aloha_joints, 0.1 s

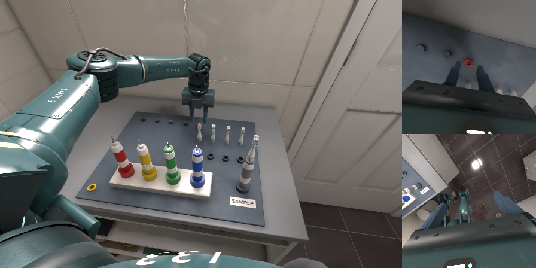R joints -19 137 37 103 -45 89 -145, 395 -271 341, 0 0 -100, 0 -100 0, 110. L joints 90 37 -104 57 -83 78 -140, 594 319 51, 1 1 -100, 34 -94 0, 37. Torso joints 350. Base. Head 29 42. Camera 103 40 485, 65 36 -67, 48 -88 0
[1.563, 0.641, -1.811, 1.001, -1.449, 1.358, -2.442, 0.34, -0.330, 2.388, 0.643, 1.789, -0.793, 1.547, -2.529, 1.00, 0.350, 0.000, 0.000, 0.000, 0.500, 0.736]

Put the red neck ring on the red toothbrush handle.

[1.554, 0.638, -1.812, 0.996, -1.451, 1.350, -2.444, 0.34, -0.330, 2.389, 0.643, 1.789, -0.793, 1.547, -2.529, 1.00, 0.350, 0.000, 0.000, 0.000, 0.498, 0.736]
